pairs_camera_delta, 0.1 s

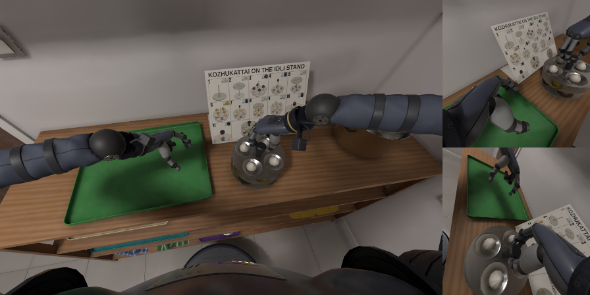R 133 -3 584, 0 58 82, -88 -39 28, 27, tips 14 26 124, 24 67 126, 6 68 125, -10 40 59, -21 39 53. L -127 25 580, 49 60 64, -25 79 -55, 76, tips 15 -1 124, 24 -92 125, 6 -92 125, -10 -40 66, -21 -39 60. Base. Head -3 55. Camera 641, 0 -57 -82

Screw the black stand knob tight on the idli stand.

R: position x=+0 y=+2 z=-1 rotation rx=+0.0 ry=+9.0 rz=+12.0 grip=-15 thumb thumb_x=+3 thumb_y=+15 thumb_z=-4 index index_x=-1 index_y=-8 index_z=-2 middle middle_x=-1 middle_y=-7 middle_z=-2 ring ring_x=+0 ring_y=+1 ring_z=-1 little little_x=+0 little_y=+1 little_z=-1 | L: position x=+0 y=+0 z=-1 grip=+1 thumb thumb_x=+0 thumb_y=+0 thumb_z=+0 middle middle_x=+0 middle_y=+0 middle_z=+0 ring ring_x=+0 ring_y=+0 ring_z=+0 little little_x=+0 little_y=+0 little_z=+0 | base forward=+0 left=+0 turn_left=+0.0
